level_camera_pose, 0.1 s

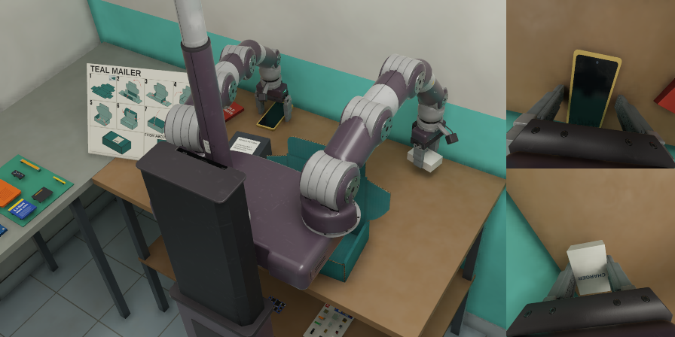R 369 1249 1309, -1 100 0, -76 -1 -65, 53. L -69 1298 1637, 0 100 0, -87 0 50, 94. Base. Camera 1311, -8 69 72, 99 11 0
R592812577499600500424499435053 L483824659500600500413500550094 B500500500

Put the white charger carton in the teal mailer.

R592812577499600500424499435044 L483825659500600500413500550094
